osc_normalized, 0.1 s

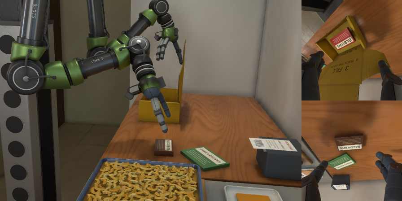R 406 -179 97, 41 2 -91, -5 100 0, 116, tips 0 -67 145, 12 66 147, -12 66 147. L 402 314 223, 10 -34 -94, 63 75 -21, 126, tips 0 75 146, 12 -74 147, -12 -74 146. Base. Camera 449 -1122 419, -9 96 -26, 99 10 3

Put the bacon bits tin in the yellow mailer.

[0.004, -0.009, -0.076, 0.000, 0.000, 0.000, -0.85, 0.000, 0.000, 0.000, 0.000, 0.000, 0.000, 0.000, 0.000, 0.000, 0.000, 0.000, 0.000, 0.000, 0.000, 0.000, -1.00, 0.000, 0.000, 0.000, 0.000, 0.000, 0.000, 0.000, 0.000, 0.000, 0.000, 0.000, 0.000]
